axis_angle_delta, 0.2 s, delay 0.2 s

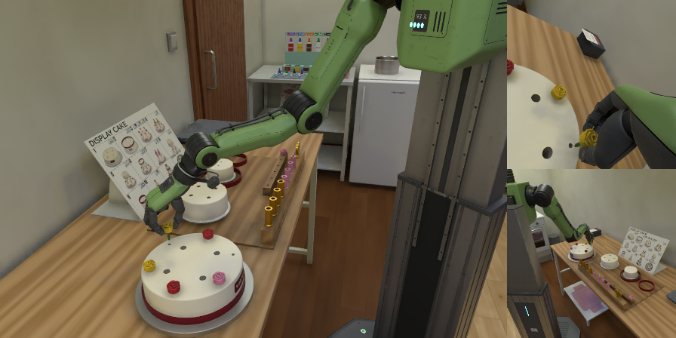R 582 -340 137, -3 -17 -98, 98 -21 0, 20, tips 15 27 124, 23 62 126, 7 63 125, -10 43 56. Base. Camera 856 431 676, -52 -73 -44, -81 59 -3

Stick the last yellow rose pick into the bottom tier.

position: 0.0 0.1 -0.5; rotation: 0.50 -0.25 -0.83 1.8; gripper: 0.5; thumb: 0.3 1.2 -0.3; index: -0.1 -0.9 -0.3; middle: 0.0 -0.3 -0.1; ring: 0.0 -0.1 0.0
base: 0.0 0.0 0.0
